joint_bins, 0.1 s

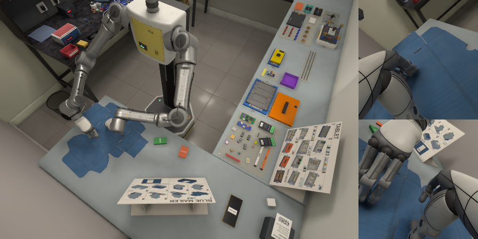R joints 43 30 -45 81 84 -54 -45, 674 -59 40, 4 21 -98, 21 96 21, 25, tips 15 23 123, 17 80 124, 7 47 81, -11 43 71. L joints 46 33 -62 96 75 -54 -34, 564 7 16, 2 -4 -100, 5 100 -4, 104, tips 9 11 132, 25 -112 135, 7 -113 136, -11 -113 131. Torso joints 808. Base. Camera 754 657 1092, -40 -28 -87, -57 82 0

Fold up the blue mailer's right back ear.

127 126 127 125 128 129 126 67 128 128 128 128 128 128 128 128 128 128 128 128 128 128 128 128 128 128 128 255 128 128 128 128 128 128 128 128 128 128 128 128 128 128 128 128
